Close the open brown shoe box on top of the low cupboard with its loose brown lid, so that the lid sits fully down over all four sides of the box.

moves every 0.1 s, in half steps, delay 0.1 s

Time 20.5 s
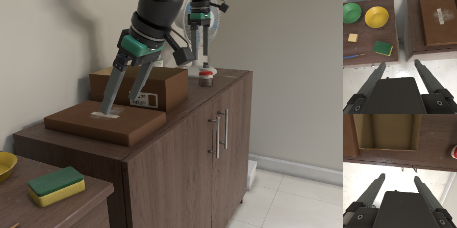C520 R519551535500600500548500587080e544447499 L468550405458588523548500587080e536459367

hold
B504498500
B514492499
B528484498
B541476497
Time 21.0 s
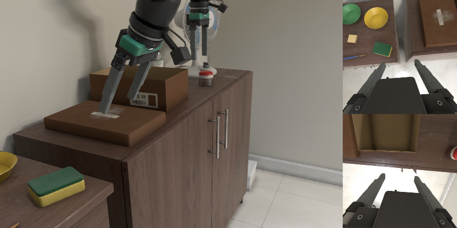C520 R518551537500600500549500587080e543447501 L466550408458588523549500587080e535459368

B549472497
B552470497
B550472497
B543476497
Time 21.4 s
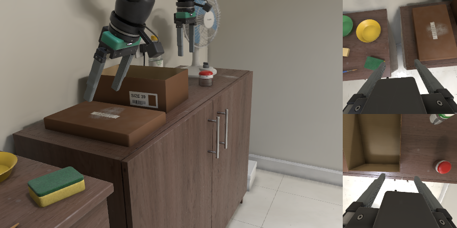C520 R507551558500600500549500587080e533447519 L454550428458588524549500587080e524459387

B531483498
B516491499
hold
hold
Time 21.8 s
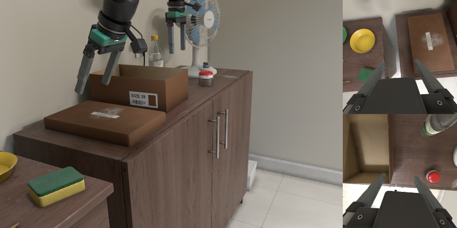C520 R501551569500600500550500587080e525447533 L447550440458588524550500587080e515459401

hold
hold
hold
R495502498504494498460 L500500504498506501460
R489504494507488497460 L498500510497512503460
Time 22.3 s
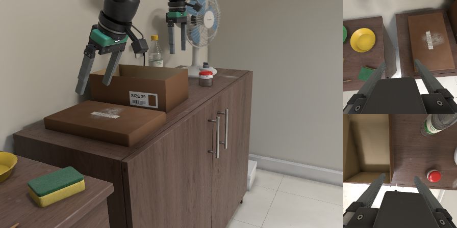C520 R501551568500600500550500587080e525447532 L447550439458588524550500587080e515459400

R477508488511478495460 L494500516496524506460
R470510485516470496460 L492498523495532509460
R462508481519466494460 L489498526494538511460
R459506480522464495468 L488496529494540511467
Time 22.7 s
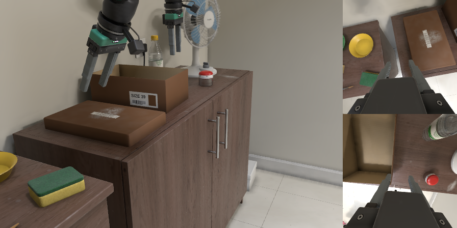C520 R498552567502600506539493592040e523448529 L447550442459587527560504580042e514459401

R458506479522464495500 L488498527492538512500
R458504477521462498500 L488496527493538514500
R457502475522462500500 L487496525494538516500
R455500471520462500500 L487494525494538516500
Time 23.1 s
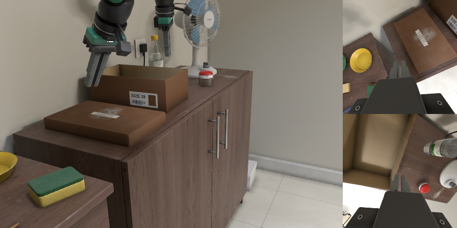C520 R490553563502598520517480596006e522451521 L444550447459585533577513563007e512460402

R453498472520462500500 L486494523494536516500
R452496468520462502500 L484492524494536516500
R453494466520462502500 L482492525493536518500
R453494461519462503500 L483492522493536518500
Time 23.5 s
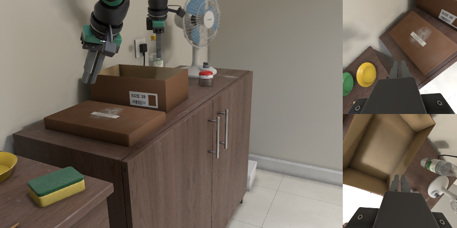C520 R482553558496594533494467594006e522454513 L442549451459583539587523543007e510460404

R451492460519462503500 L483492522492534521500
R451490456518460506500 L481490521492534521500
R454488452518460507500 L483490520492534521500
R455486450518460507500 L481490521492532523500
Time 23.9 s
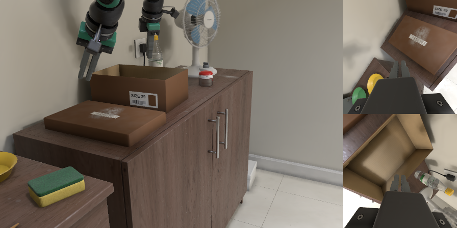C520 R473551550485590542472456585006e524456506 L438547455458580544591536521007e507461405

R453486446518460507500 L480488519492532523500
R453486442517460508500 L480488519490532524500
R456484438517460508500 L481488517490532524500
R461482434517460508500 L478490516490530524500
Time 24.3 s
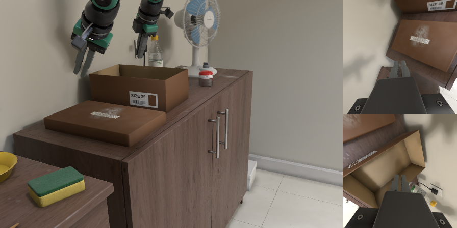C520 R464549541470584546455445570006e528458501 L435545459456576548587550500007e505461406

R462480431515460509500 L476488515491528525500
R465480428515458509500 L476488515489528526500
R468480425513458510500 L478488514489528526500
R472480423513460510500 L478488514489526524500
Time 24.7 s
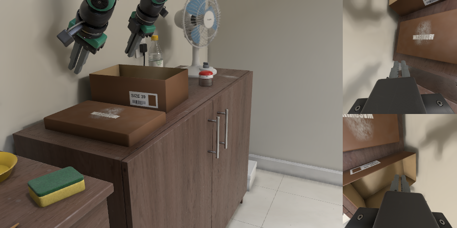C520 R457545526452576544441435548006e534460496 L430543462454572552575563479007e502461408

R477482436510468509500 L481490510490522522500
R484488452508476508500 L488492507492516517500
R492494475504486505500 L493496503
R498498490
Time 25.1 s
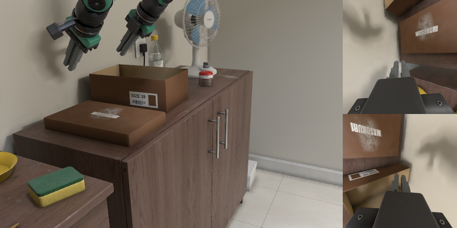C520 R453542516441571539437430533006e537460495 L427541464452569554563570467007e500461409

hold
hold
hold
R500504500 L500502500
R500512500e500512500 L500512500e500512500
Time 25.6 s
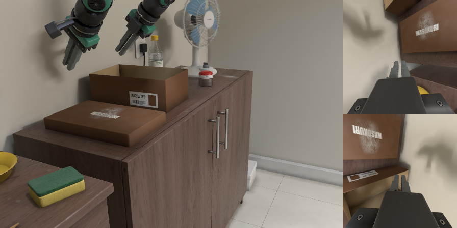C520 R453542515440570538437429531006e538460494 L427541464451569554562571466007e500461409

R500526500e500526500 L500524500e502526499
R500540500e502542499 L500540500e502542499
R500552500e496548500 L500552500e496548502
R500560500e491548499 L500562500e491550504
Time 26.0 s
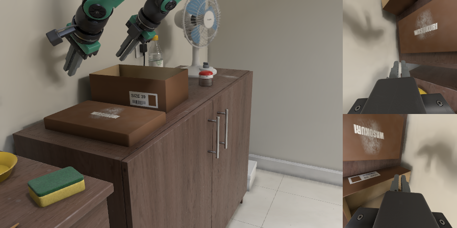C520 R453547515440570538437429531006e538464494 L427546464452569554562571466007e500465409

R500558500e493548499 L500558500e494550502
R502556499e496548500 L500556500e496550502
R500552500e498550501 L500552500e500550500
R500550500e500550500 L500550500e500550500
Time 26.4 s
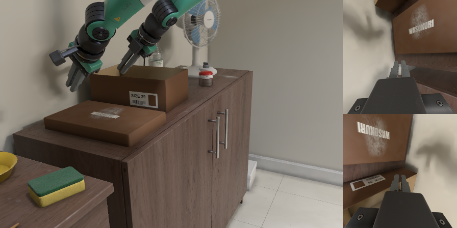C520 R453557515440570538437429531006e536473494 L427557464451569554562571466007e499474409

R500550500e500550500 L500550500e502550499
R500548500e500550500 L502548499e502550499
R500548500e500550500 L500548500e502550499
R500548500e500550500 L500548500e502550499
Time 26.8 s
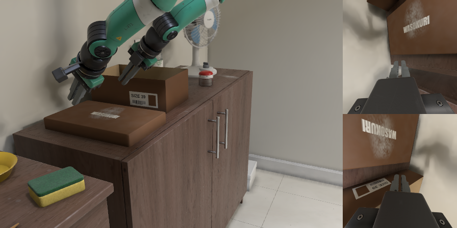C520 R453567515440570538437429531006e536482494 L427566464451569554562571466007e499483410

R500548500e502550499 L500548500e500550500
R500550500e500550500 L500550500e500550500
R500548500e500550500 L500548500e502550499
R500542500e507550501 L500542500e506550498
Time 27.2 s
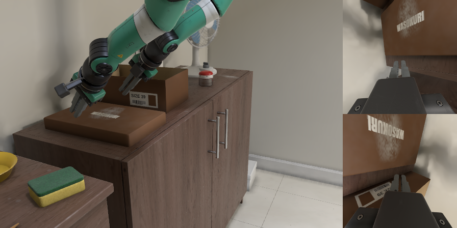C520 R453576515440570538437429531006e536491494 L427575464452569554562571466007e499492409

R500530500e512546502 L500530500e509544496
hold
hold
hold
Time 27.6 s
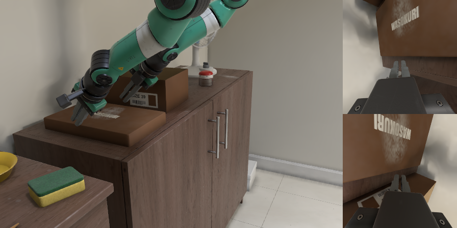C520 R453580515440570538436429531006e538499494 L427580464452569554562571466007e500500409

hold
hold
R500514500 L503514501
R502526499 L503524503
R504534500 L506534504500502500500
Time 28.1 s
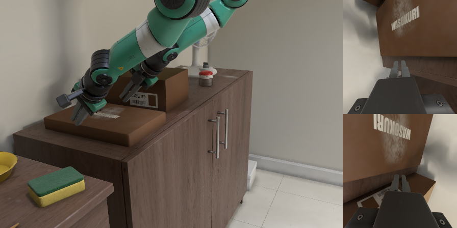C520 R453581515440570538437429531006e537499494 L427580464451569554562571466007e500500409

R504532498 L506532504
R502524495499500498500 L507524506
R496514491 L506514508
R495506487 L507506512
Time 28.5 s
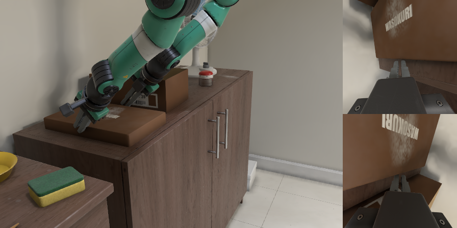C520 R453587514440571538436429531006e531497494 L428586465452568555562571466007e495500411

R493502488 L507504512
L507502510
hold
hold
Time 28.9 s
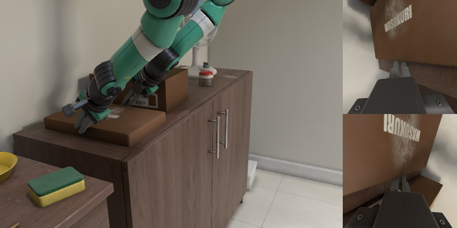C520 R453587514441571539436430531006e529497493 L428587466451568554562571466007e495500412

hold
hold
R493488490 L509488511
R493474488 L510472513
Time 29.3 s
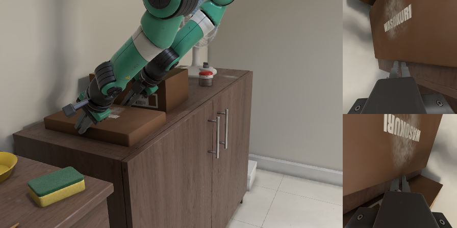C520 R453587514441571539436430531006e529497493 L428587466450569553562571466007e495500412

R491448489 L512448512
R488426488 L509428511
R489408489 L510412513
R491400495 L510404519
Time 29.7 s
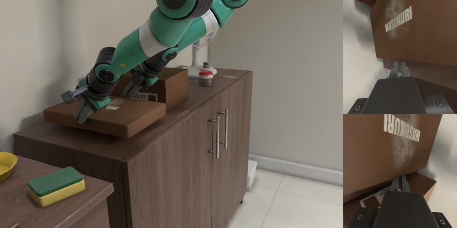C520 R454576514442571539435430531006e541499494 L429575466451569553561571465007e504500407

R496400510 L515404535
R501404528497494503500 L521410550504502498500
R509418546 L527422569504500498500
R514434559 L533436584
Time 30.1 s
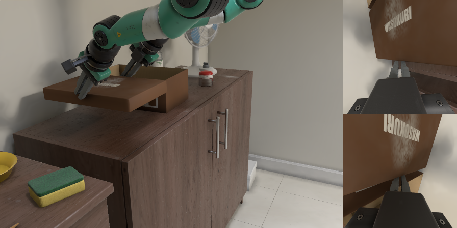C520 R455561518442572538435431531006e548500495 L431561470450569552561571465007e508499404

R520456572498496505500 L537456597
R522472582 L540472605506500498500
R526486591499494503500 L544486614
R528494597499494503500 L544492620
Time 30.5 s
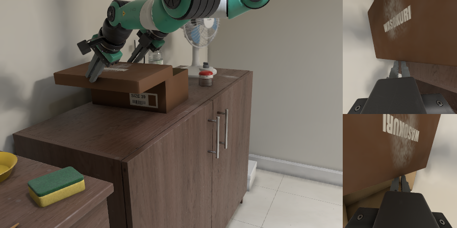C520 R460554533441571537435430530006e554500494 L436554485449570551562570465007e504500404

R530500602 L547496626508502499500
R532502601499496503500 L547496626508500499500
R532502601 L549496625
R533502599498496501500 L548496623
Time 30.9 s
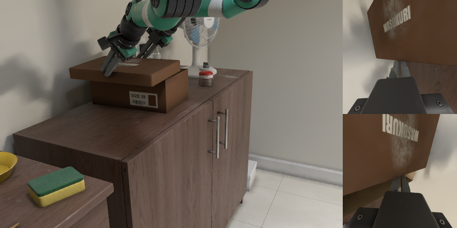C520 R466554553439571536435430529006e552500494 L444555504448569550563571467007e497500416

R529504590498496501500 L544494614506502498500
R528504575498496501500 L538494601
R519504555 L532494580
R512504534 L523494560506502498500
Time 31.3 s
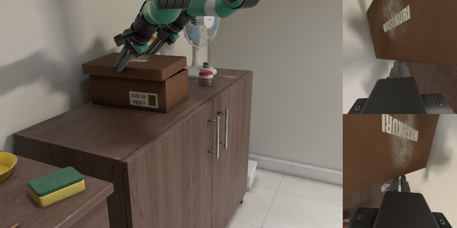C520 R472554571439571536435429527006e546500500 L450555522448569550563571468007e495496432

R505504513 L515492539
L508492525
hold
hold
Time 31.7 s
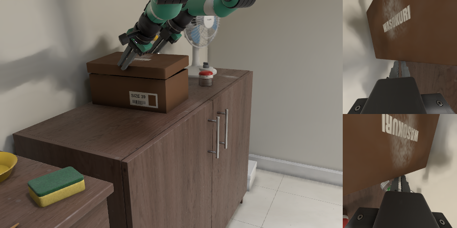C520 R474554575439571536435429527006e545499504 L452555526448570549563570468007e495494439

hold
R495504489494496502500 L504488516504502498500
R495504489491496504500 L504482516500502500500
R495502489489498505500 L504478516498502501500
R495502489490498502500 L504478516499504503500
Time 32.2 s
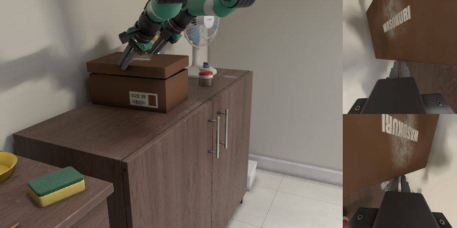C520 R474554576438571534435429529006e544499505 L452554526447571547563570466007e495493439

R495502489492498501500
L504488516
hold
R496504486
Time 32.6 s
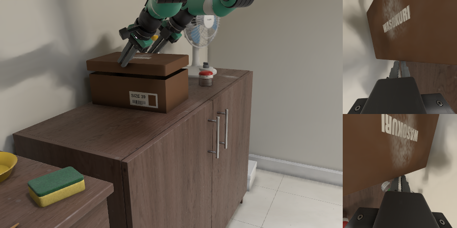C520 R474554576438571532436430531006e544499505 L452553526447571547562570465007e495493440

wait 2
R496508486496498502500 L504496514
R496512484 L504500514
R496516484 L503504512504504500500
R496516484 L504506514
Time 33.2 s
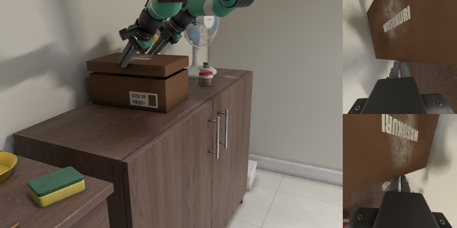C520 R474556576438571532436430531006e544499505 L452554526447571546562570464007e495493440

R496516486 L504506514
R496516486 L504506516
R496516486 L504506516
R495516487 L504506514
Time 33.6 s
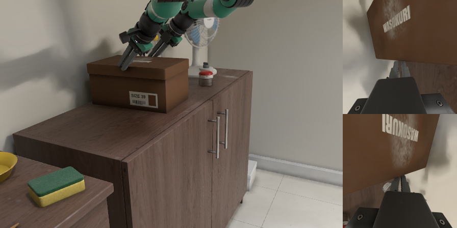C520 R474558575438571532436430531006e544499505 L452556526447571546562570464007e495493441

R495516487 L504506514
R495516487 L504506514
R497516488 L504506516
R497516488 L504506516
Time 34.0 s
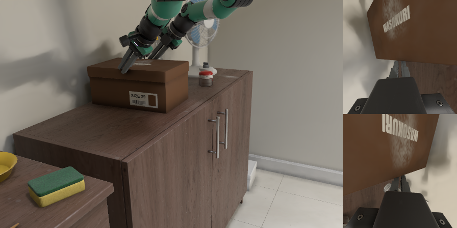C520 R474560575437571532436430531006e543499506 L452559526447571546561570464007e495492442

R496516486 L504506516
R495518487 L504508514
R495518487 L504508514
R496518486 L504506514
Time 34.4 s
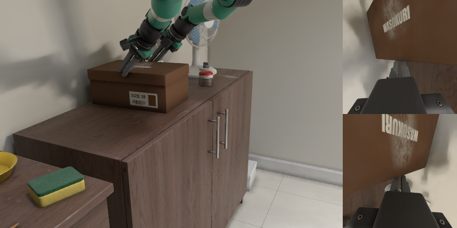C520 R474563575437571532436430531006e543499507 L452561526447571546561570464007e495491443

R496516486 L504506516
R495516487 L504506516
R495516489 L504506516
R495516489 L504506516
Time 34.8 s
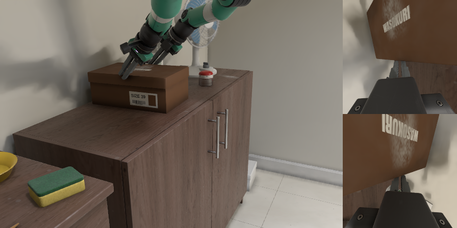C520 R474566575437571532436430531006e542499508 L452564526447571546561570464007e494491445

R496516486 L504506516
R498518486 L505506513
R500498500500500500500 L500500500500500500500
hold
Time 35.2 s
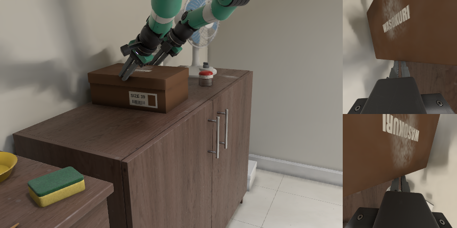C520 R474567576437571532436429531006e542498508 L452564526446570547561571465007e494490446

hold
hold
hold
R500500500
hold
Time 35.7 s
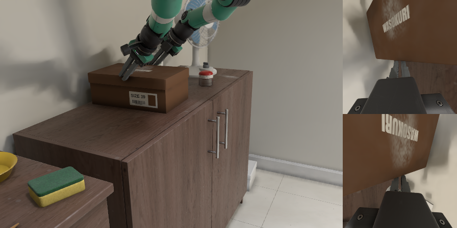C520 R474566576437571532436429531006e542499508 L452564526446570547561571464007e494490445

R503498507 L496498495
R505494513 L495494487
R507482517 L493484483
R509470511 L496470484
R521450508504504500500 L506450484504504500500
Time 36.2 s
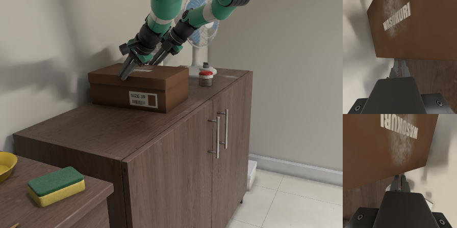C520 R474565577437571532436429531006e542498509 L451563524446570547561570464007e495492442

R538434501508508503540 L522434475512506502540
R557426495513514505540 L542426465519510503540
R568428491517516508540 L556426459525512502540
R573430488519518509540 L561426459528514504540
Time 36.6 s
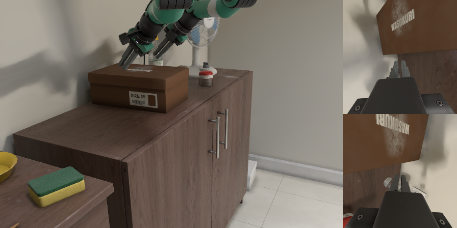C520 R480554578438568538439427531009e547500502 L455553520448567552560573466008e497497430

R573432488519518509540 L561430459528516504540
R561442489517516508540 L551440467523512503540
R545458494513512505528 L537456475517510504529
R525476498 L521476487
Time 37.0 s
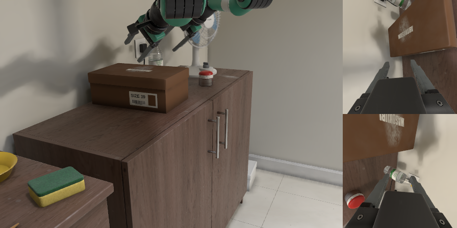C520 R494541576439560553446420528074e553499486 L466539512452556568556579474073e500500409

L508490494
L502498499502500499500
L501500502
hold
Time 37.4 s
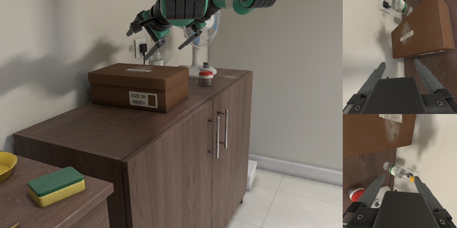C520 R497539576440558555447419527080e554499484 L468537511453554570555580475080e500500407

hold
hold
hold
hold
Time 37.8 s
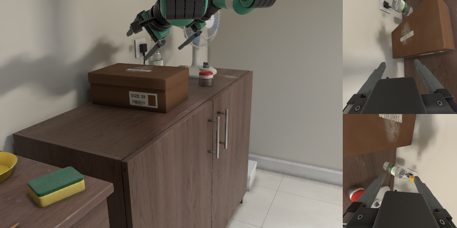C520 R497539576440558555447419527080e554499484 L468537511453554570555580475080e500500407

hold
hold
